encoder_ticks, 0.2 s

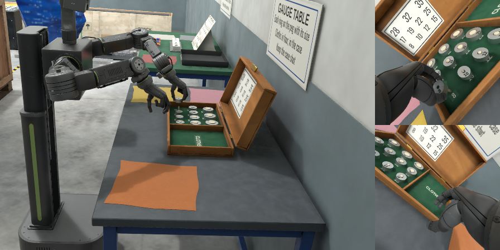R joints 134 80 -122 127 -105 69 -131, 461 -311 142, 0 0 -100, 100 0 0, 41, tips 12 13 105, 20 66 106, 6 66 106, -8 34 55, -18 33 50. L joints 102 30 -106 104 62 -63 73, 560 47 68, 0 0 -100, -98 18 0, 24, tips 12 -20 104, 20 -57 105, 5 -57 105, -9 -36 47, -18 -35 43. Torso joints 649. Base. Camera 471 -1783 703, 7 92 -39, 100 -5 7
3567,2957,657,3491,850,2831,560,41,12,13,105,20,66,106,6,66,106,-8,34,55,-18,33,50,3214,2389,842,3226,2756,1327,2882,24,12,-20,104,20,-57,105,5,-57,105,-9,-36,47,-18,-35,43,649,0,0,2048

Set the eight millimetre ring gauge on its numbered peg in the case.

3567,2958,657,3492,849,2830,560,41,12,13,105,20,66,106,6,66,106,-8,34,55,-18,33,50,3207,2378,824,3220,2737,1343,2901,10,14,-43,96,18,-46,102,5,-45,100,-9,-36,47,-18,-35,43,650,0,0,2048
